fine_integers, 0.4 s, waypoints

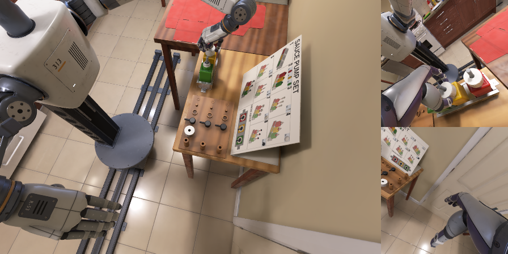R 431 -396 1194, 0 0 -100, 100 0 0, 96, tips 15 -12 123, 21 106 124, 4 106 125, -13 107 122, -28 104 102. L 569 295 988, -1 1 -100, 100 7 0, 38, tips 14 -19 124, 24 -72 125, 6 -72 125, -10 -43 56, -22 -42 51. Base. Camera 656 -356 1626, -12 38 -92, 97 23 -3
43067,-39624,119351,-22203,-22219,-7,9600,1497,-1205,12306,2110,10566,12424,396,10633,12532,-1253,10668,12163,-2813,10436,10223,56913,29480,98754,-21334,-22892,-91,3782,1432,-1908,12429,2390,-7188,12487,578,-7192,12495,-1050,-4311,5613,-2196,-4169,5130,0,0,0

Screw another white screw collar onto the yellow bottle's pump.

43045,-39639,119376,-22204,-22219,-8,9600,1492,-1200,12307,2112,10562,12425,393,10631,12533,-1256,10666,12164,-2815,10434,10224,56870,29562,98752,-12931,-28447,-29,5154,1414,-1300,12439,2365,-7962,12501,578,-7969,12502,-1050,-4111,6214,-2097,-3968,5630,0,0,-1
